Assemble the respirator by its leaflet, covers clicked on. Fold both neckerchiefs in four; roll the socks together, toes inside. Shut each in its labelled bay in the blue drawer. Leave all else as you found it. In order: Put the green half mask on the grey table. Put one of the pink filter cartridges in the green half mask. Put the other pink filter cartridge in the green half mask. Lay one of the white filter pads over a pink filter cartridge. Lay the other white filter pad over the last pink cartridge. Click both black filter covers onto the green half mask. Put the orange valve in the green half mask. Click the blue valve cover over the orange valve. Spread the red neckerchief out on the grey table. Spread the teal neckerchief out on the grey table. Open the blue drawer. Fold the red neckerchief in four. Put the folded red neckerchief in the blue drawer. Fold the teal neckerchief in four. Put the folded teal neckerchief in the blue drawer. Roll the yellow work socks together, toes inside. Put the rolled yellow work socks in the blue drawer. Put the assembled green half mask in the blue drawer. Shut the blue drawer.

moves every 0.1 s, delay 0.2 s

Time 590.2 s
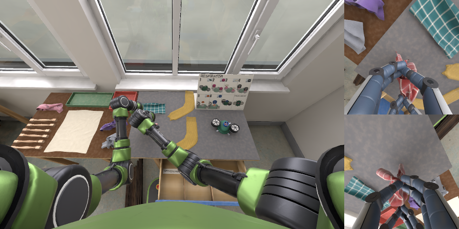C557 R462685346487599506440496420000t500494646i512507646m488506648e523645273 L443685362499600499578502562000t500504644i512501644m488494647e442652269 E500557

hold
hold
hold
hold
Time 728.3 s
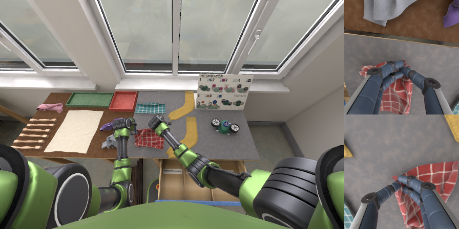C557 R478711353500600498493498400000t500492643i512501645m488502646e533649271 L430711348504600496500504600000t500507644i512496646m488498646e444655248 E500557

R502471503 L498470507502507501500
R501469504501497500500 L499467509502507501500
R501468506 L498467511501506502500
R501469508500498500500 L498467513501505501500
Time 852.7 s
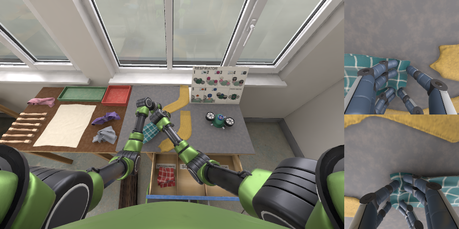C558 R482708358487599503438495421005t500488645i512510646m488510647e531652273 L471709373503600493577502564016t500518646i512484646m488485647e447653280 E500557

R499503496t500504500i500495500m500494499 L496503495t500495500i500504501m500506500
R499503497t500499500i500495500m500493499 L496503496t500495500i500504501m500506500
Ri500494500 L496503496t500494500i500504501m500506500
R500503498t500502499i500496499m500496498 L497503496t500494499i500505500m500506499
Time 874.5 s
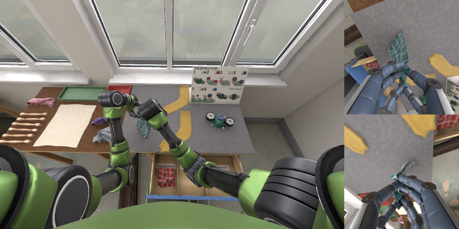C558 R464658346474596510484506401000t500492645i512503646m488504647e527652271 L447657350516599500537494593000t500510644i512498646m488498646e441657267 E500557

R493486496501492500500 L492486490501492499500
R493486496502493500500 L492486490501492499500
R493487496502493501500 L492487491501492499500
R494488496501494501500 L493489492501493499500
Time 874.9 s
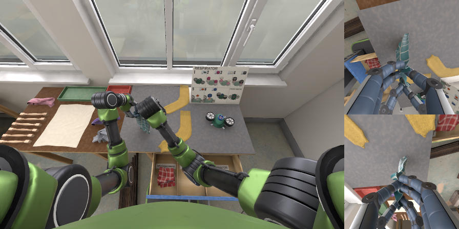C558 R462654345474596509492507401000t500492645i512503646m488504647e526651272 L444653348517598503529493596000t500510644i512498646m488498646e440657266 E500557

R496491496501495500500 L494491493501495499500
R497493497500496500500 L495494494
L497496496
L499498498500499500500
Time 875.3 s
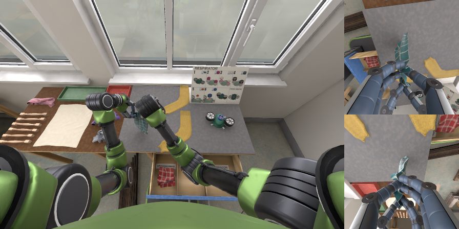C558 R460650344473596508499508400000t500492645i512503646m488504647e524650273 L442650345518598505522491597000t500510644i512498646m488498646e440657265 E500557

hold
R501499499
hold
hold
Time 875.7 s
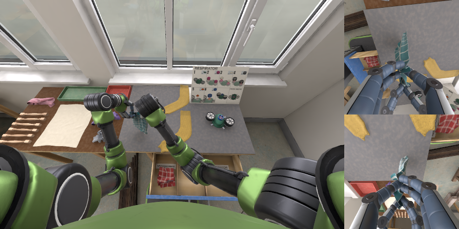C558 R459650344473596508500508400000t500492645i512503646m488504647e524650273 L441650345518598505521491597000t500510644i512498646m488498646e440657265 E500557

hold
hold
hold
hold
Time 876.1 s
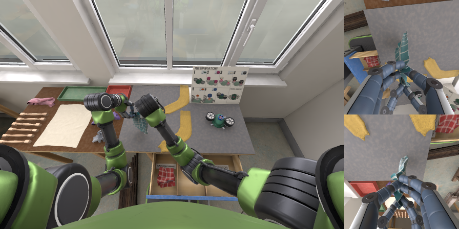C558 R459650344472596508500508400000t500492645i512503646m488504647e524650273 L441650345518598505521491597000t500510644i512498646m488498646e440657265 E500557

B498499500
B492495500
B483489500
R503498496501500500500 B472483500
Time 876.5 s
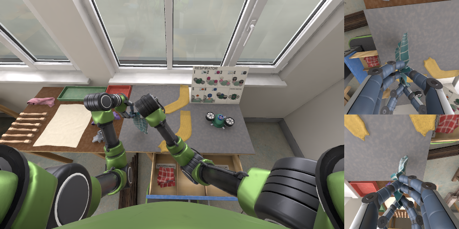C558 R460650342473596507500508400000t500492645i512503646m488504647e525650272 L442651344519598505521491597000t500510644i512498646m488498646e440657263 E500557

B463477500
B455472500
B450469500
B446467499
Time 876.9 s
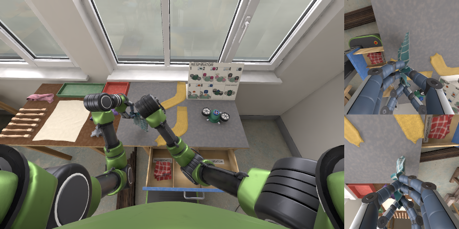C558 R466646337473596508500508400000t500492645i512503646m488504647e531646267 L448646339518598505521491597000t500510644i512498646m488498646e446654258 E500557

B445466499
B446466500
B449468500
B454471500
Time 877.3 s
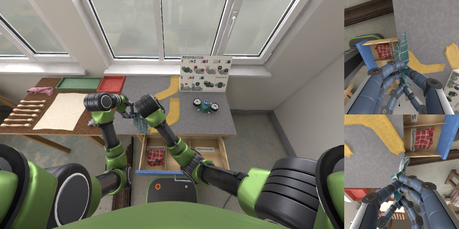C558 R464647338473596508500509400000t500492645i512503646m488504647e528647267 L446647339518598505521491597000t500510644i512498646m488498646e444654259 E500557

L500500500 B461476500
R499500501 B470481500
B479487500
B489493500
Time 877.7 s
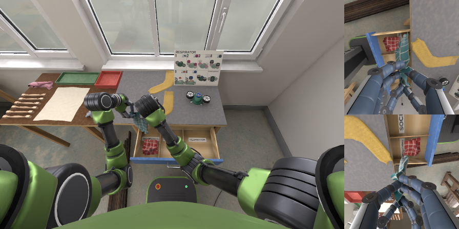C557 R462647343472596509499509400000t500492645i512503646m488504647e526648273 L444647344518598505522491597000t500510644i512498646m488498646e442655265 E500557

hold
hold
hold
hold
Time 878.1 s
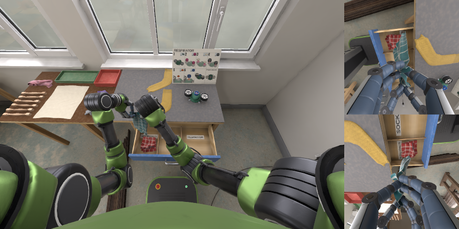C558 R462649344473596508499508400000t500492645i512503646m488504647e527648273 L444649345518598505522491597000t500510644i512498646m488498646e442656265 E500557

hold
hold
hold
hold
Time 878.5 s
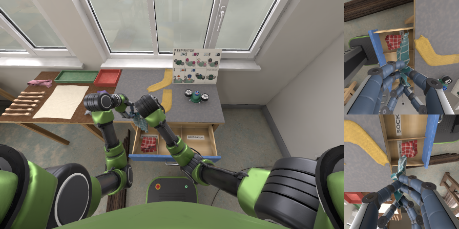C558 R459649342473596508500509400000t500492645i512503646m488504647e524649272 L441649343518598505521491597000t500510644i512498646m488498646e439656263 E500557

hold
hold
hold
hold
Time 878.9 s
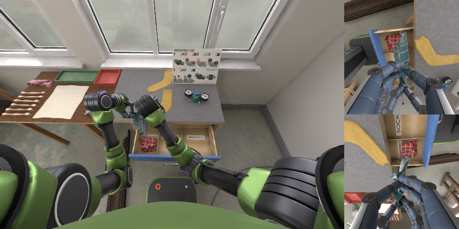C558 R458649343473596508500508400000t500492645i512503646m488504647e524649272 L440649344518598505521491597000t500510644i512498646m488498646e439656263 E500557

hold
hold
hold
hold
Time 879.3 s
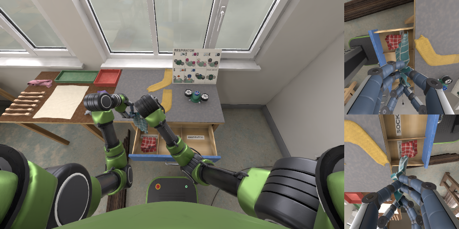C558 R458649343473596508500508400000t500492645i512503646m488504647e524649272 L440649344518598505521491597000t500510644i512498646m488498646e439656263 E500557

hold
hold
hold
hold
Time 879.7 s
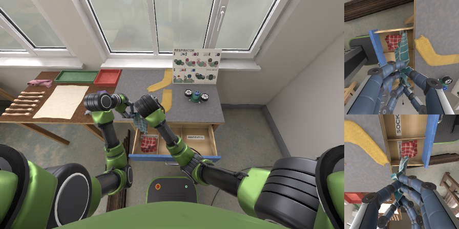C558 R459649342473596508500508400000t500492645i512503646m488504647e524649272 L440649344518598505521491597000t500510644i512498646m488498646e439656263 E500557

hold
R502503501 L502503499
R502506502500499500500 L502507500
R503511504500498501500 L503513500500499500500
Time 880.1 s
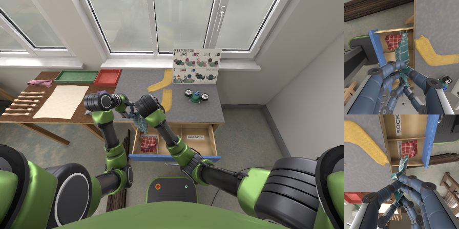C558 R459649343473596508500508400000t500492645i512503646m488504647e524649272 L441649344518598505521491597000t500510644i512498646m488498646e439656263 E500557

R504514505500498501500 L504516501
R504516507500498501500 L505519501500499501500
R504517507500497501500 L505519501501499501500
R504517507501497501500 L504520501501498501500
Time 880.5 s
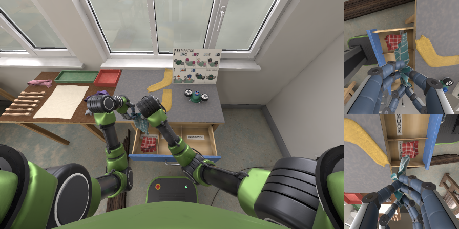C558 R459654345472596507502508400000t500492644i512503646m488504647e526650272 L441655344518598505520491598000t500510644i512498646m488498646e440657260 E500557

R504517507501497501500 L504521501
R504517507 L504520501500498501500
R504518507500498501500 L504521501
R503519505 L504520501
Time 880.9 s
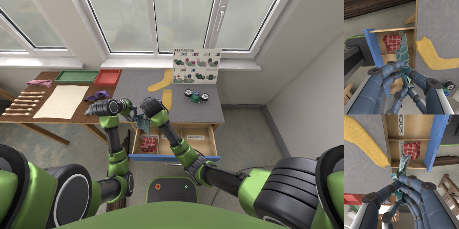C558 R460660347471595507506509401000t500492644i512503646m488504647e528651271 L443662345517598506518491598000t500510644i512498646m488498646e441658255 E500557

R502519503 L503520501500499501500
R502520502499499501500 L501520500
R501520502 L501520501499498501500
R501520502499500501500 L501520501499498502500
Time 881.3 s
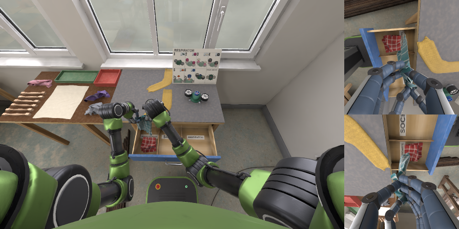C558 R461667349470595506507508401000t500492644i512503646m488504647e530652270 L443669346516599505517492598000t500510644i512498646m488498646e442658251 E500557

R501520501 L501520501
R501520501499500501500 L501520501
R501519501 L501519500500499501500
R501518501 L501518500499499502500
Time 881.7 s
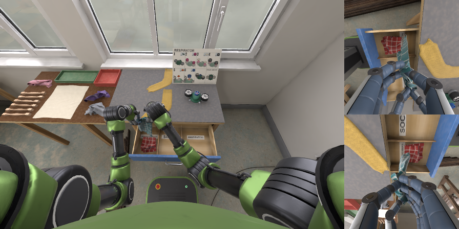C558 R461674350469595504507507400000t500492644i512503646m488504647e532653269 L443676346515599504515493599000t500510644i512498646m488498646e443658249 E500557

R501516501499500500500 L501516500
R501513501 L500513500500499501500
R501510500 L500510500
hold
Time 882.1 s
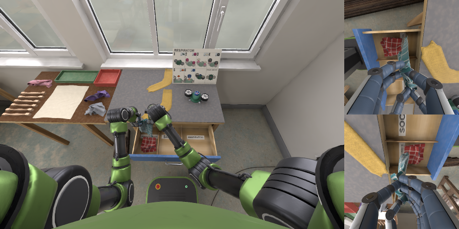C558 R461680351469595503507506400000t500492644i512503646m488504647e533653268 L443682347513599504515495599000t500510644i512498646m488498646e443658247 E500557

R501502499
hold
hold
hold
hold
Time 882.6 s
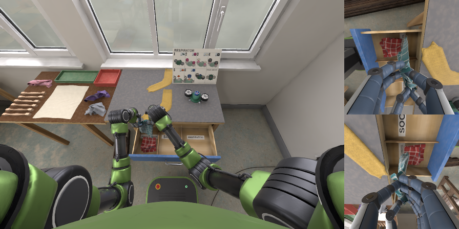C558 R461681351469595503507506400000t500492644i512503646m488504647e533653268 L443684347513599504514494599000t500510644i512498646m488498646e443658246 E500557

hold
R502500503500500501500 L502500503
R504501506 L504501506499500501500
R506502511 L506502510
R507502513500500501500 L508503513
R507504513 L508504513500500501500
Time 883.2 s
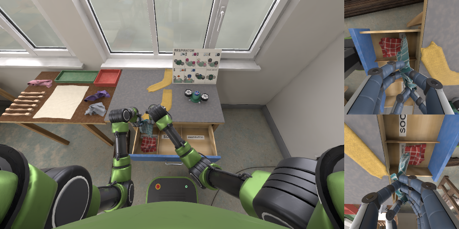C558 R462682353468595503507505400000t500492644i512503646m488504647e533653269 L444684349512599503514495599000t500510644i512498646m488498646e443658249 E500557

R507506512500501502500 L507507512
R505511507 L505511507
R503514502 L503515502
R501515494 L501515494500500501500
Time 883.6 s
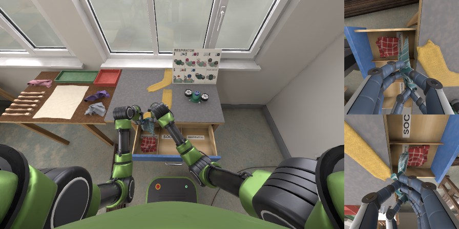C558 R464684357467594503507505400000t500492644i512503646m488504647e534652270 L446687353511599503514496599000t500510644i512498646m488498646e443658252 E500557

R500514488499500500500 L500513488
R499512484499500501500 L499511485500500502500
R499511482 L499510484499499502500
R499511482499500501500 L499511484
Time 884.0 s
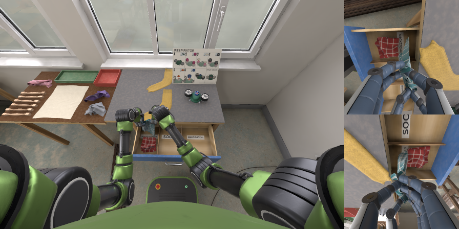C558 R464689354466594502506504400000t500492644i512503646m488504647e535653268 L446692350510599503514496599000t500510644i512498646m488498646e443658248 E500557

R499512482499500501500 L499512484499500501500
R498512483498500501500 L498512485499500501500
R498512483 L498512485499500502500
R498513484 L498512486
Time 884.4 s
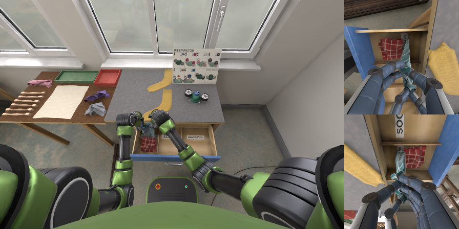C558 R463693349465594501506503400000t500492644i512503646m488504647e537655264 L445696345509600501514497599000t500510644i512498646m488498646e443658243 E500557

R499513484499500501500 L498513485
R499513484 L498513485499500501500
R499513483499500501500 L498512485499500501500
R498513483 L499512485
